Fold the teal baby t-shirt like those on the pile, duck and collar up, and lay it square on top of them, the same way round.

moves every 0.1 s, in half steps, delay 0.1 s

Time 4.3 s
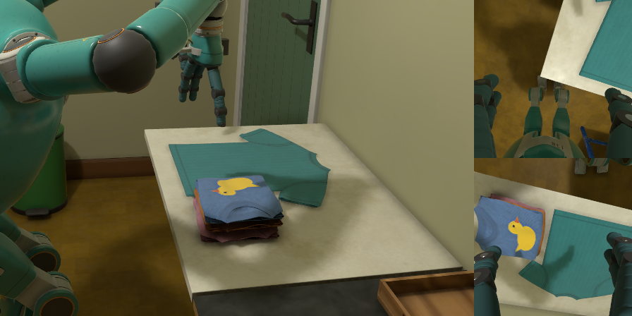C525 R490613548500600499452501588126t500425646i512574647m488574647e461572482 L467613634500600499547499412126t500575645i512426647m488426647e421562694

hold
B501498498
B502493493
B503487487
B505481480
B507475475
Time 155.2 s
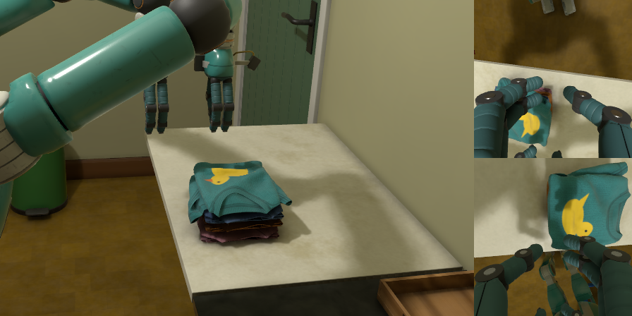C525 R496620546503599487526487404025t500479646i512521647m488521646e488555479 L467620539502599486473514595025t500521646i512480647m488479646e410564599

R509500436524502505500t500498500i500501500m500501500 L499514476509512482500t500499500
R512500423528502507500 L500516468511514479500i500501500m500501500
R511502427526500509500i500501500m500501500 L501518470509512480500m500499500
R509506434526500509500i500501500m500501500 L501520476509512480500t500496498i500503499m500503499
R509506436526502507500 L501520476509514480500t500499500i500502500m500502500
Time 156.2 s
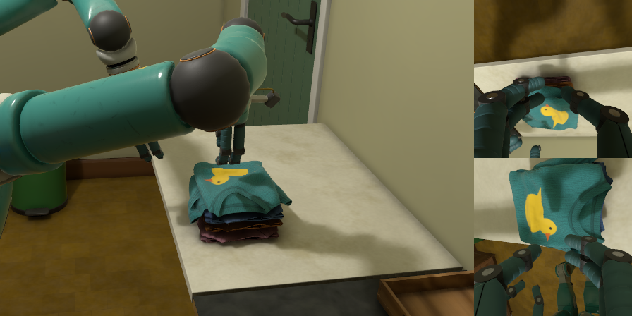C525 R500622516492594533523534409029t500477646i512522647m488522647e494564423 L468629527535594498498503600019t500518645i512482646m488482646e413562594

R506512460526502507500 L503522478509514480500i500499501m500499501
R506512464520500505500 L503522480505512482500t500496499i500502500m500502500
R504514466516500505500 L503522482503510482500t500499499i500499500m500501500e518544503
R504516468514500503500 L505522482501510482500i500501500e521570511
R504520468514500503500 L505524482499510484500t500501500e519578511
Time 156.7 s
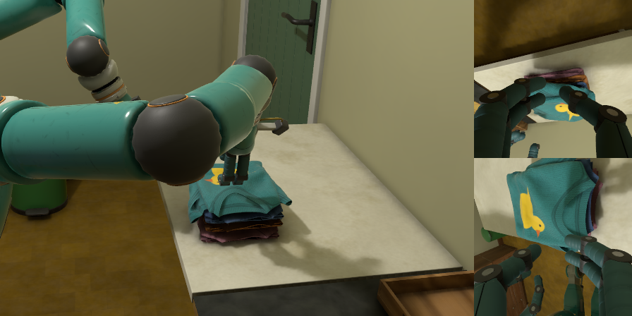C525 R501625505488584553520554418029t500477646i512522647m488522647e486571403 L469634521552586498510496599015t500516645i512483646m488484647e417567592

R502522468514500503500 L505524484499510484500t500496499i500503499m500503499
R503522470514500503500 L507522482501512482500t500499500i500502500m500501500e510558504
R503526474514500503500 L507524482501512482500t500497499i500503499m500503499e510562502
R505528476514500503500 L505526484499510484500t500501501i500501501m500501501e506562502
R503530478514500505500 L505524486499510484500t500498500i500501500m500502500e502566502
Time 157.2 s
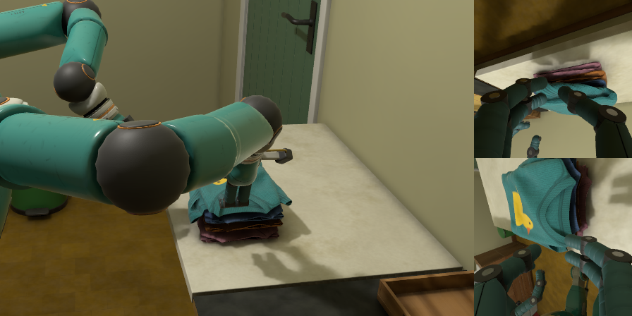C525 R502631498485575564518566427029t500477646i512522647m488522647e478574394 L471641516564576492520494598012t500515645i512485646m488485646e421585594

R503530482514500503500 L507522486501510482500t500501501i500500501m500500501e500568502
R501532486514500503500 L507526486501510482500e496574504
R499530488514500503500 L507524488501510484500e492568502
R500520492 L506514494e494540502
L502506498500502498500
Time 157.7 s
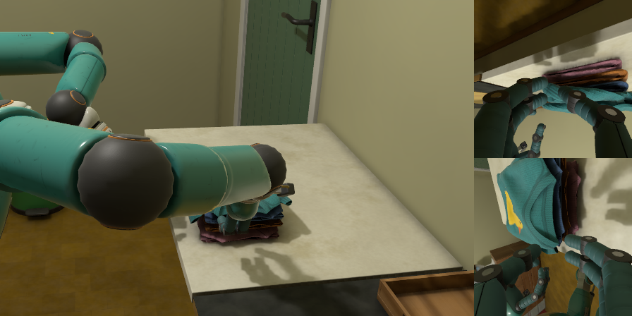C525 R502639493482565574515576437029t500477646i512522647m488522647e475576390 L473647511574565485528490595012t500515645i512486647m488486647e421603594

hold
hold
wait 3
L502500502
hold
hold
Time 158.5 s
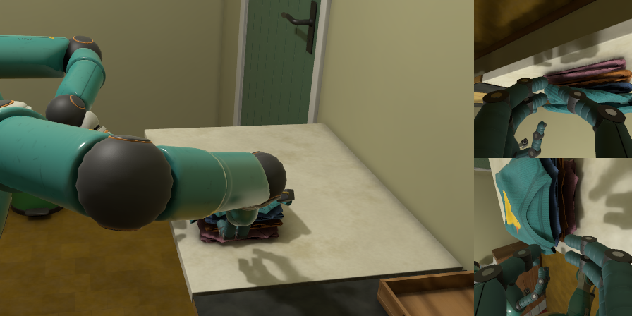C525 R502640493482564574515576437029t500477646i512522647m488522647e475576390 L473648511575565485529489595012t500515645i512486647m488486647e420605595

hold
R498504506 L504502500
R497510512 L506506500e498522496
R497512514 L506508498e496532498
R497510514 L506508498e496528498
R497506514 L508508500e496524498
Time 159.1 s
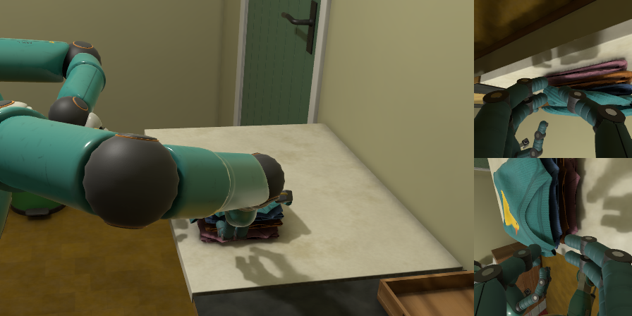C525 R501641495482564574515576437029t500477646i512522647m488522647e477576391 L474649511575565485529489595012t500515645i512486647m488486647e420609594

R497504514 L508510500e496522498
R499502516 L508508500e496524496
R497502516 L506506500e494524496
R497502516 L506508500
R497502516 L508508498
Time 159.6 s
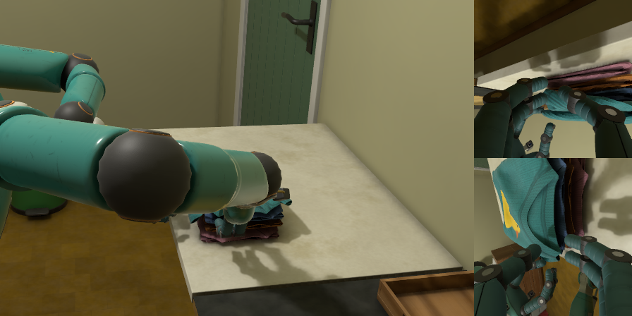C525 R501642499482564574515576437029t500477646i512522647m488522647e479576394 L476651511575565485528489595012t500515645i512486647m488486647e418615594

R497500514 L508508498
R497498514 L506508500500500498500
R499496514i500501500 L506508500
R499496512 L508508500
R499494512502500500500 L508506500
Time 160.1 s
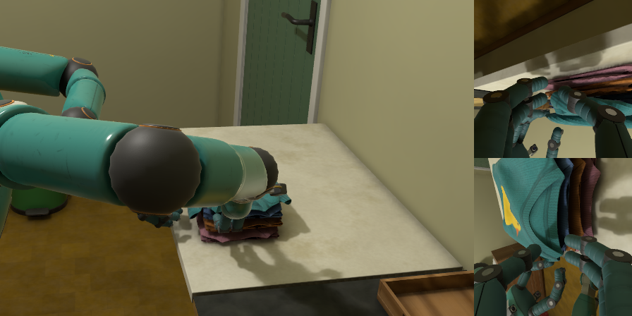C525 R500642503482565574515576437029t500477646i512522647m488522647e482575397 L478653511575564485528489595012t500515645i512486647m488486647e418617593

R496494510 L506506500
R498496506 L504504500
hold
R500500500i500499500 L500500500
hold
R500500500498500500500
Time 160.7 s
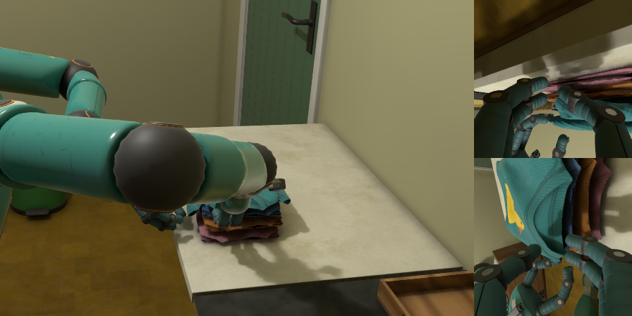C525 R499641505482564575515577438029t500477646i512523647m488522647e483575398 L480654511575564485528489595012t500515645i512486647m488486647e418618593

R498496500488500499500 L498500504
R496492502478498495500 L498500508
R496492504474500493500 L498500510
R496496504472500493500 L496500510
R496498504470500493500 L496500510
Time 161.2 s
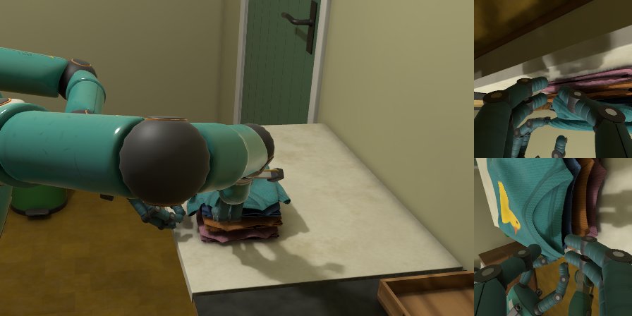C525 R499640505484574565517567428029t500477646i512522647m488522647e484574400 L479654512575564485528489595012t500515645i512486647m488486647e417618594

R496502504470500493500e520478541 L496500510e490510508
R496504506468500494500 L498502508e488518507
R496504510468500492500 L498502508500500502500e490516504
R494508510468500492500 L498500508e492510504
R496508508468500492500 L498500506
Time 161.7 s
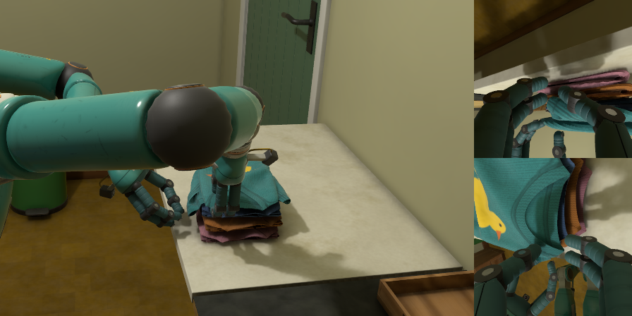C525 R498641506490591540521542412029t500477646i512522647m488522647e490568412 L479655514575564485529489595012t500515645i512486647m488486647e415621596

R496504508468500492500 L498502506
R496502508470500493500 L498502504
R498500504482500495500 L498500504
hold
hold
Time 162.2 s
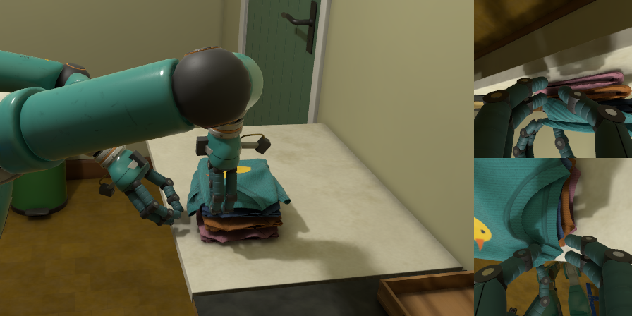C525 R498642507496599515523515404029t500477646i512522647m488522647e495563427 L478655516575564485528489595012t500515645i512486647m488486647e414621597

hold
hold
R500502502502500502500t500501500
R500502504t500506498i500496499m500497499
R500500504504500502500t500504500i500497500m500497500
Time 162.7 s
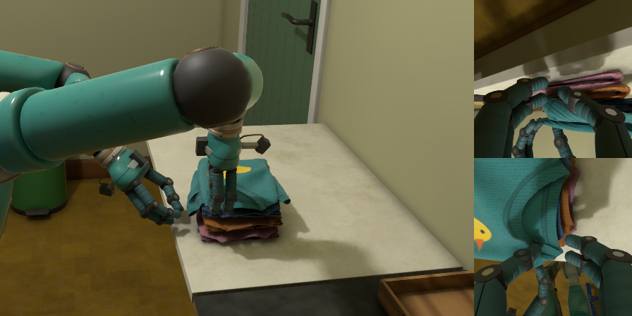C525 R498643507496599516523516404028t500477646i512522647m488522646e495563427 L478655516575564485529489595012t500515645i512486647m488486647e413621597

R498500504t500505498i500496499m500496499
R498502502502500500500t500513495i500490497m500490497
R500502502504500500500t500522490i500483494m500483494
R500500502t500523489i500482493m500482493
R500500502504500502500i500486495m500486495
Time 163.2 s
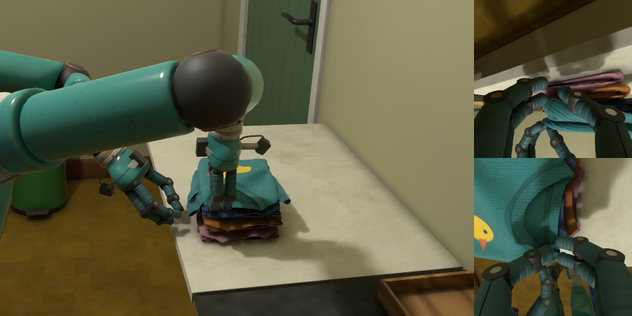C525 R498643508495598519523519405000t500496639i512508642m488509642e495563426 L478655516575564485529489595012t500515645i512486647m488486647e414621597

Rt500509497i500490497m500490497
R500500502502500502500t500488508i500507505m500507505
R500500502504500500500t500489507i500506504m500507504
R500500502504500500500t500498502i500499500m500499500
Rt500497502i500501501m500502501
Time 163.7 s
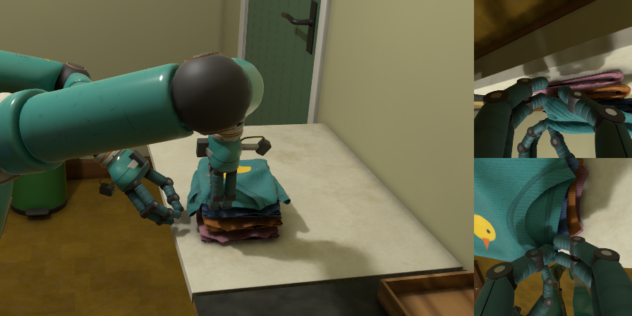C525 R498643509495597522523522405001t500492643i512509645m488510645e494564425 L478655516575564485529489595012t500515645i512486647m488486647e414621597

R500500502502500502500t500506498i500495499m500495499
R500500502504500502500t500500503i500499502m500499502
Ri500498501
R500500500504500500500t500500502i500498501m500498501
R500500500504500502500t500504500i500496500m500496500
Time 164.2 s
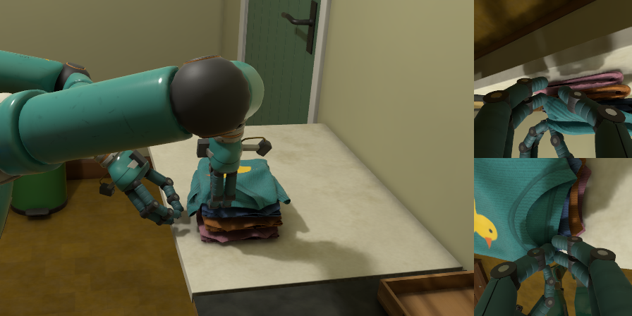C525 R498643509494597524523525406000t500493645i512507646m488508646e494564424 L478655516575564485529489595012t500515645i512486647m488486647e414621597

Rt500505500i500496500m500495500
R500500500502500500500i500495500m500495500
Ri500495500m500495500
R500500500502500500500t500510495i500492497m500492497
Rt500521488i500484492m500484492
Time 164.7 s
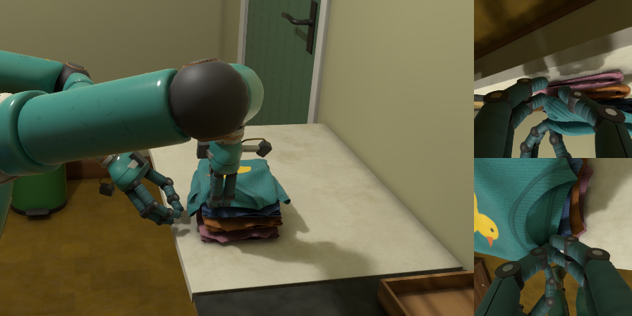C525 R497643509493596527522527406000t500495647i512504648m488504648e494565422 L478655516575564485529489595012t500515645i512486647m488486647e414621597

Rt500529481i500477487m500478487
Ri500478487
hold
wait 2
R500490500496510502500t500522485i500482489m500482489
R500478498492520504500t500513492i500489494m500489494
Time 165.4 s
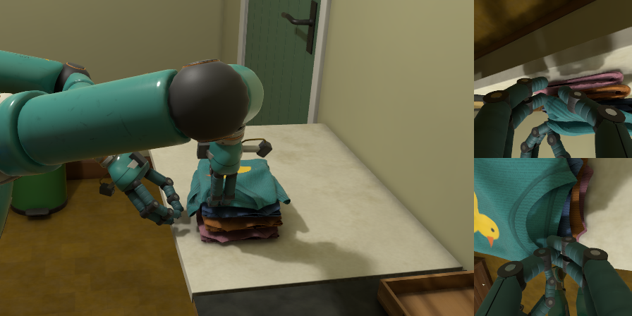C525 R498643509493596527522528407000t500501644i512500646m488501646e494565422 L478655516575564485529489595012t500515645i512486647m488486647e414621597

R498476498492522504500t500495499i500504499m500503499
R498482498492522502500t500493501i500505500m500504500
R500488500492528502500t500487501i500510500m500509500
R500490502494532504500t500492502i500506501m500505501
R498492502494534504500t500491501i500508501m500508501
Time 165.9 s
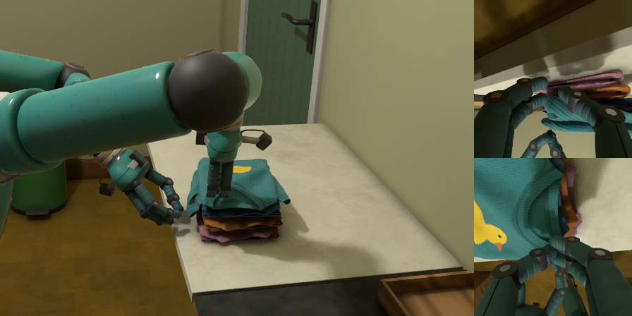C525 R498638509496598521501521402000t500495644i512505646m488505646e494563424 L478655516575564485529489595012t500515645i512486647m488486647e414621597

R498494500494534502500
R496494500494534502500t500495500i500505500m500505500e496484510
R496494502496534502500t500496500i500504500m500504500
R498496502496534504500
R498496502494536504500t500498500i500503500m500503500
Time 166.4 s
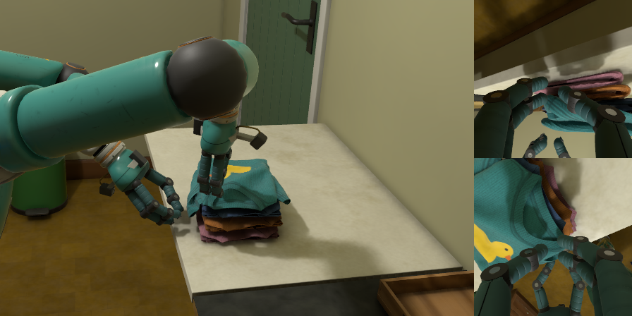C525 R497636509499598518469517407013t500484645i512514646m488514646e493559426 L478655516575564485529489595012t500515645i512486647m488486647e414621597

R498496502494536502500
R496496502494534502500t500498500i500502500m500502500
R496496504494534504500i500502500
R496496504494534504500t500498500i500502500m500502500
R496496504494534502500
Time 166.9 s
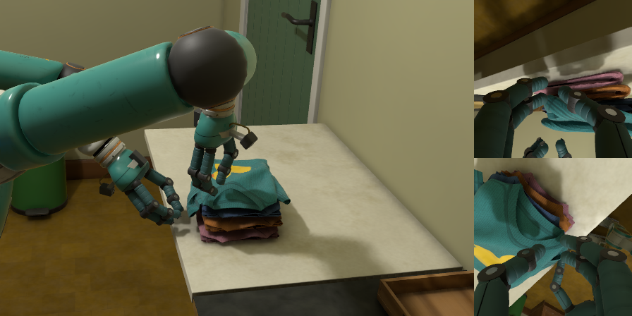C525 R496635510501599512439510422019t500482645i512517646m488517646e493557430 L478655516575564485528489595012t500515645i512486647m488486647e414621597

R496496504496534502500t500498500i500502500m500502500e503500514
R496498506496534502500
R496498506494534504500t500498500i500502500m500502500
R494498506494534504500
R494498508494534502500t500498500i500502500m500502500
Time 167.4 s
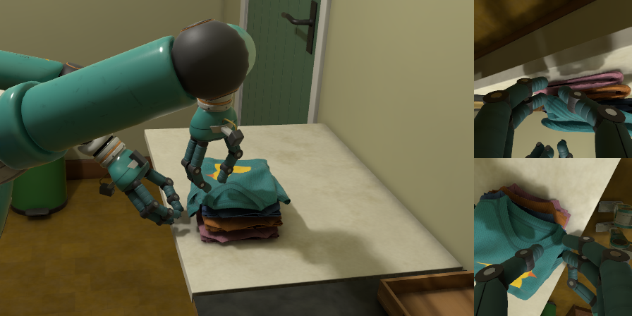C525 R495634511502600507417505445023t500479645i512520646m488519647e494556435 L478655516575564485529489595012t500515645i512486647m488486647e414621597

R494498508494534502500
R494498508496534502500
R494500508496534502500t500499500i500501500m500501500
R494500508496532504500
R496500506496520502500
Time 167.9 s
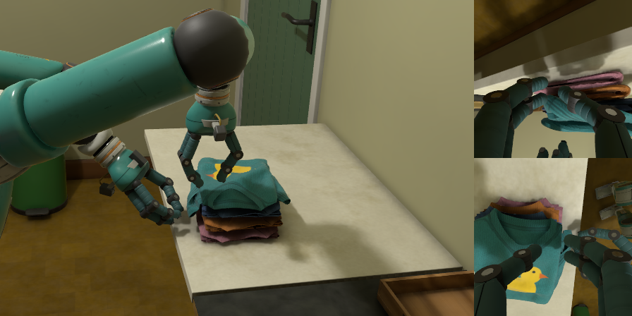C525 R494634513501600502403501475027t500477645i512522647m488521647e494554440 L478655516575564485529489595012t500515645i512486647m488486647e414621597

hold
hold
hold
R498514498502500498500
R496528498502500496500
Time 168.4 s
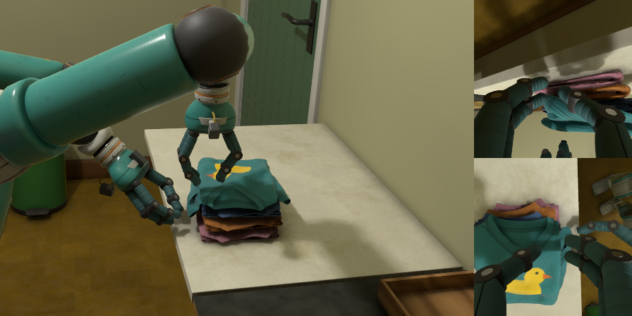C525 R493634514500600500401500484028t500477645i512522647m488522647e494554442 L478655516575564485529489595012t500515645i512486647m488486647e414621597

R498530500502500494500e500500506
R498526500502500492500
R496520500502498492500
R496516500502498494500
R498512500502500494500
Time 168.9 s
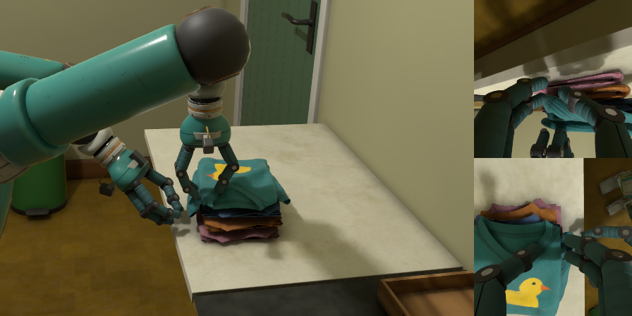C525 R493640513506600502402506483028t500477645i512522647m488522647e494555443 L478655516575564485529489595012t500515645i512486647m488486647e414621597

R500508500502500494500
hold
R500502498
hold
hold
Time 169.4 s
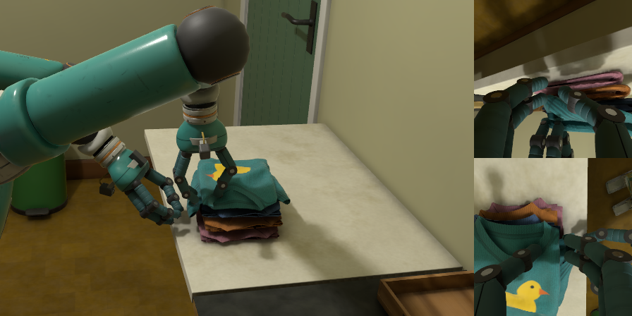C525 R492642513510599503402510483028t500477645i512522647m488522647e494555443 L478655516575564485529489595012t500515645i512486647m488486647e414621597

hold
R502500502t500502500i500498500m500498500
R506498502t500507498i500494499m500494499
R506498502500500502500t500501500i500499500m500499500
R506500502t500508497i500493498m500493498
R506500502498500502500t500517493i500487495m500486495
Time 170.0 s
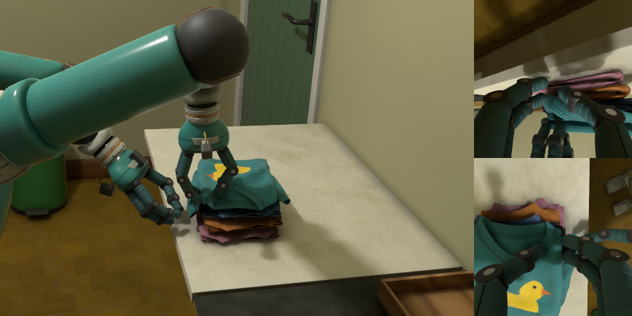C525 R493642514509600503402510483021t500481644i512519646m488519646e494555443 L478655516575564485529489595012t500515645i512486647m488486647e414621597

R506500502498500502500t500525488i500480492m500480492
R504500502500500502500i500484494m500484494
R504500500500500502500t500514493i500487495m500487495
R504500500500500502500i500487495
R504500502500500504500t500515493
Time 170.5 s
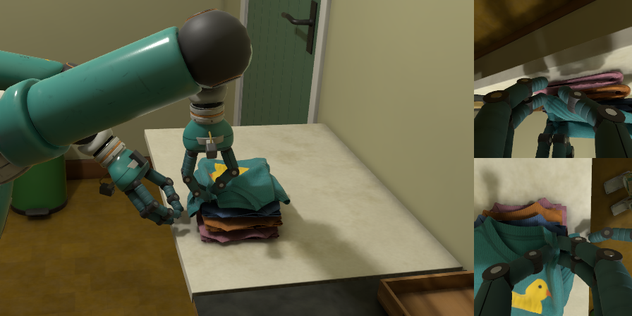C525 R495642514507600502402508483000t500493640i512509643m488509643e495556444 L478655516575564485529489595012t500515645i512486647m488486647e414621597

R504500502i500486495m500486494
R504500500i500486494
R502500500t500516492m500485494
Ri500485493m500484493
hold
hold
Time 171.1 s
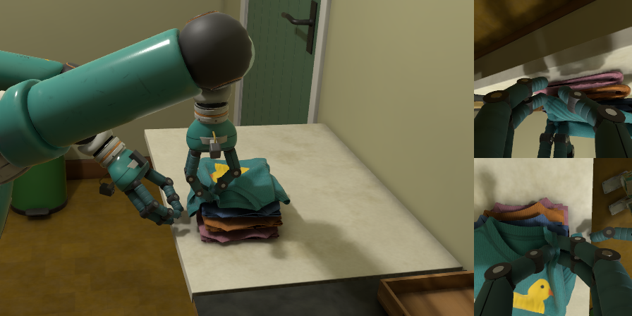C525 R496642514505600502402506483000t500494641i512509644m488509645e495556443 L478655516575564485529489595012t500515645i512486647m488486647e414621597

R502498500498502504500
R502496502496502506500t500517491i500484493
R504494502496500508500
R504492502496500508500
R506492500497500512500i500483492m500483492
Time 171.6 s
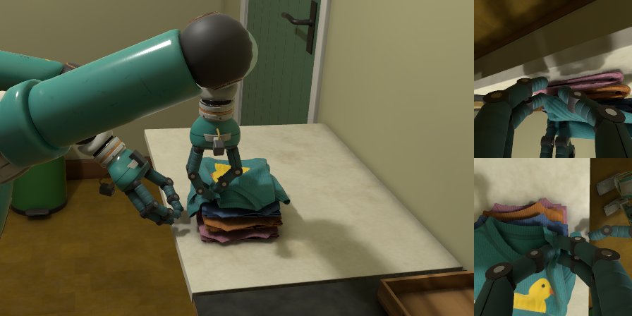C525 R496641514501600500401500484000t500494641i512509645m488510645e495557444 L478655516575564485528489595012t500515645i512486647m488486647e414621597

R506492502497500516500
R506490504497500516500
R506490504495500516500
R506488504495500518500
R506488506497500518500
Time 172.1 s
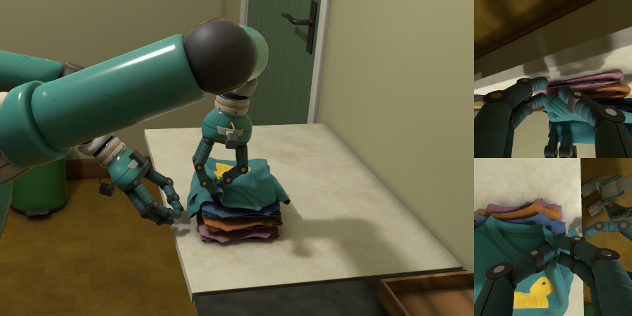C525 R497638515486599496402485484000t500494641i512509645m488509645e496559446 L478655516575564485528489595012t500515645i512486647m488486647e414621597

R508488506497500518500
R508488506495500518500
R508486508495500516500
R508484510495500516500e501504524
R508484508497500518500e501504526
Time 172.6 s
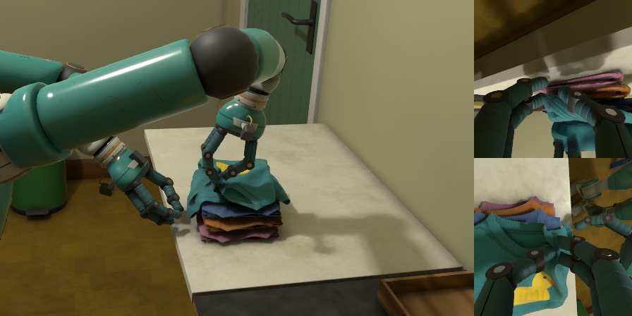C525 R499635517469595492406468485000t500494641i512509645m488509645e498562450 L478655516575564485528489595012t500515645i512486647m488486647e414621597

R508484510497500518500m500483492
R508482510495500518500
R508482510495500516500
R504490506t500517490
R500496502500500502500
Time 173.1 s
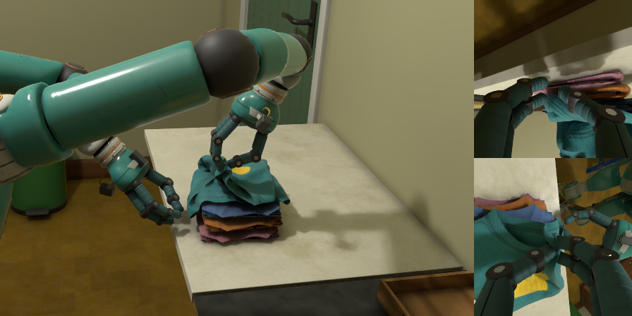C525 R501630519454588488413453487000t500494641i512509645m488509645e498564458 L478655516575564485528489595012t500515645i512486647m488486647e414621597

Rm500483492
hold
L500502500
L502504494
L505506488
L507506488
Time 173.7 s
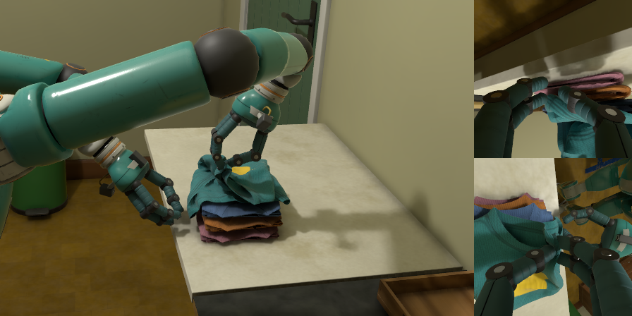C525 R501630519454588489413453487000t500494641i512509645m488509645e498564458 L478655515575564485529489595012t500515645i512486647m488486647e414622597

L508506490
L508502496
L510500500
L514498503
L514500503
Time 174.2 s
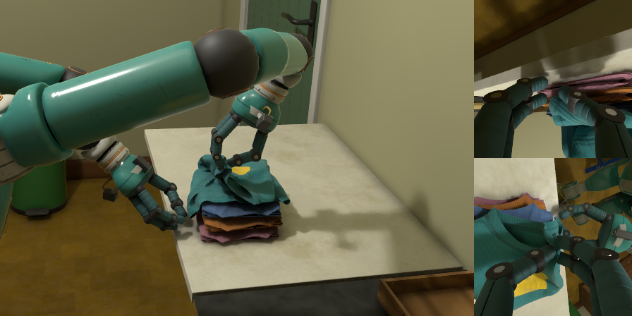C525 R501630519454588489413453487000t500494641i512509645m488509645e498564458 L480656513575564485528489595012t500515645i512486647m488486647e415623594

L512500501
L508498502
hold
L500496500
L500494500e502490502
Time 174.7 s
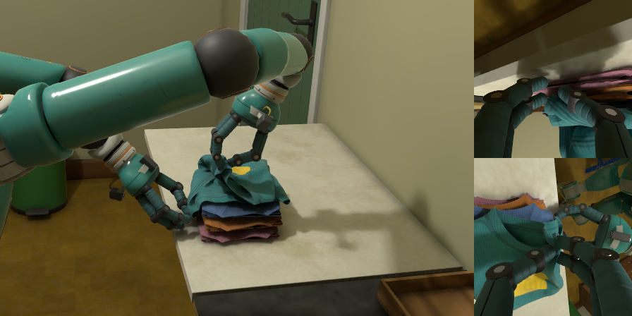C525 R501630519454588489413453487000t500494641i512509645m488509645e498564458 L483656514575564485529489595012t500515645i512486647m488486647e416622594

L500490500e504488502
L500488500e504488502
L500486502
L500482502
L498482500
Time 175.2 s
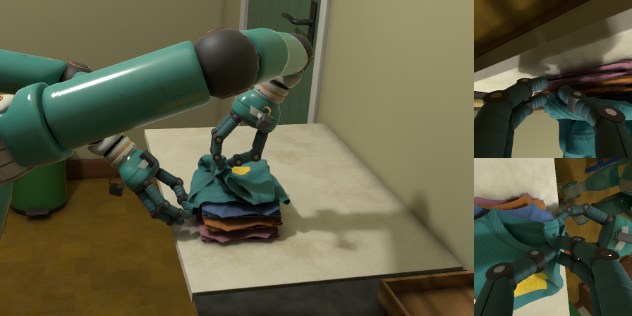C525 R501629519454588489413453487000t500494641i512509645m488509645e498564458 L483653514575564485529489595012t500515645i512486647m488486647e416619595

L498480500
L498482502
L500488502
hold
hold
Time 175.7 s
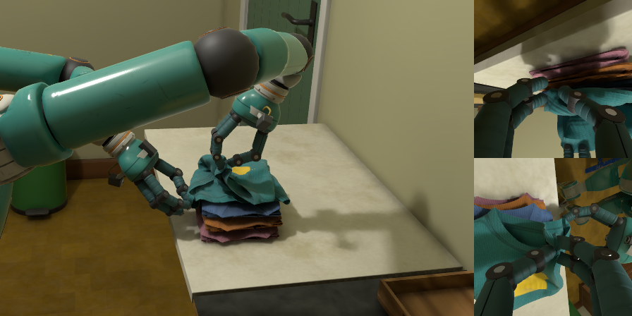C525 R501630519454588489413453487000t500494641i512509645m488509645e498564458 L483648514575564485529489595012t500515645i512486647m488486647e417617595

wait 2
L498494502
L498488504
L500488504
L500490504
L500488504
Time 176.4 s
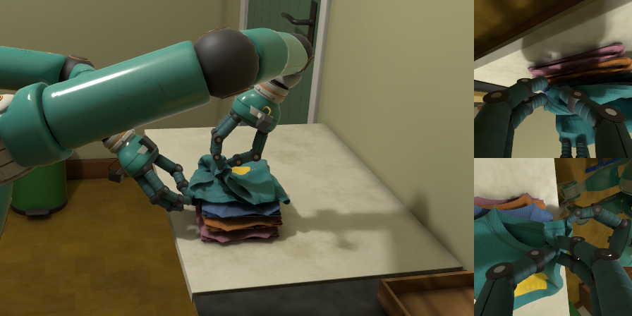C525 R501630519454588489413453487000t500494641i512509645m488509645e498564458 L483646515575564485528489595012t500515645i512486647m488486647e417616596

L502488504
L502490504
L502490504e500486504
L502490502
L504490502
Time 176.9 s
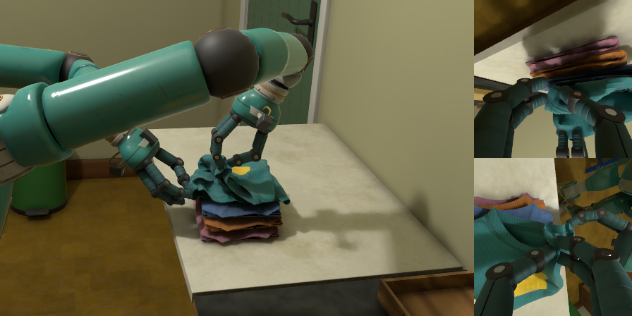C525 R501629519454588489413453487000t500494641i512509645m488509645e498564458 L483643516575564485529489595012t500515645i512486647m488486647e417614596

L506492504
L508492506
L510492504
L510490504
L512490503
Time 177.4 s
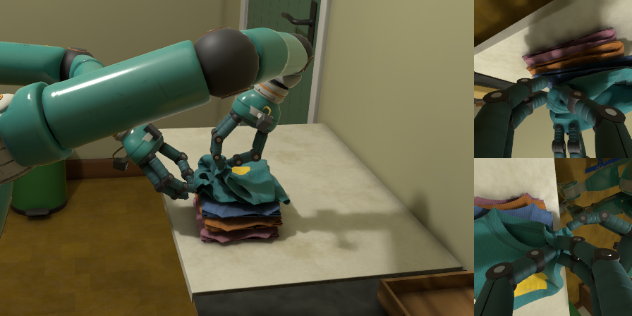C525 R501630519454588489413453487000t500494641i512509645m488509645e498564458 L485641517575564485528489595012t500515645i512486647m488486647e417612597

L512492503
hold
hold
L500500500
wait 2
L504500504
L508498506
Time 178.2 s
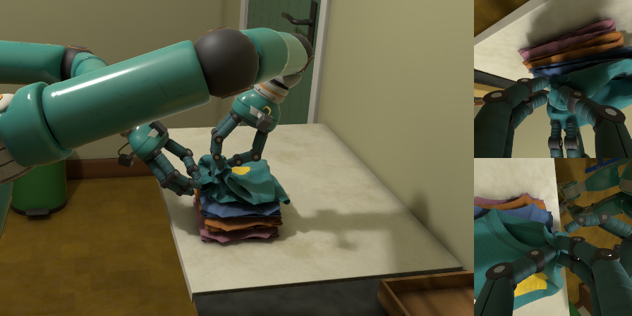C525 R501630519454588489413453487000t500494641i512509645m488509645e498564458 L487639518575564485528489595012t500515645i512486647m488486647e417611597

L510498506
L510498506
L510498506500500498500
L510498506
L510500506e500494504
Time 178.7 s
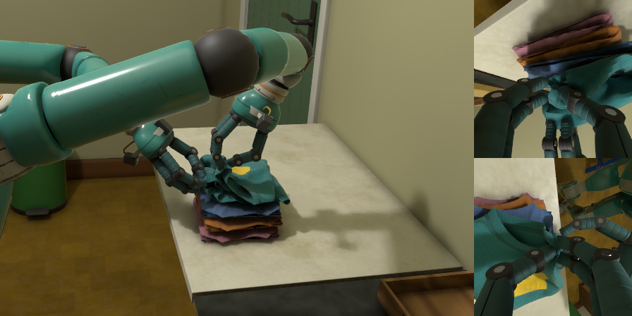C525 R501630519454588489413453487000t500494641i512509645m488509645e498564458 L490639519575564485528489595012t500515645i512486647m488486647e417610597

L510502504
L510504504
L508504502
L508504502
L510506504
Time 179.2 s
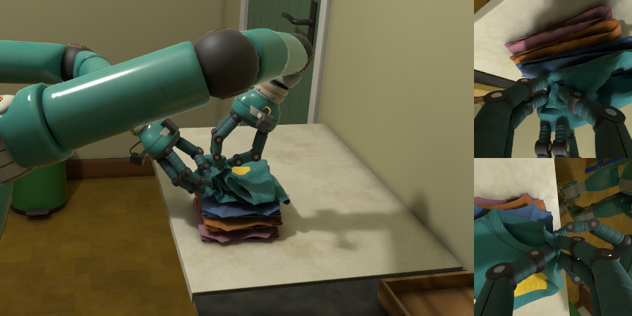C525 R501629519454588489413453487000t500494641i512509645m488509645e498564458 L493639520576564485528489595012t500515645i512486647m488486647e417610597

L510508504
L508506502
L504504502
hold
hold
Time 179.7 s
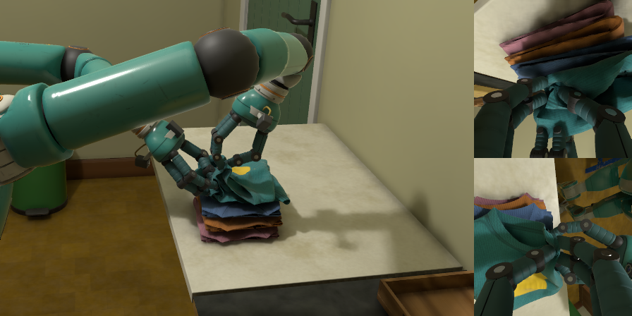C525 R501630519454588489413453487000t500494641i512509645m488509645e498564458 L495641521575564485529489595012t500515645i512486647m488486647e417611597

hold
hold
R504498502 L494492496
R508494504 L488486493
R510492506 L486486493
R510494506 L490488494500500502500
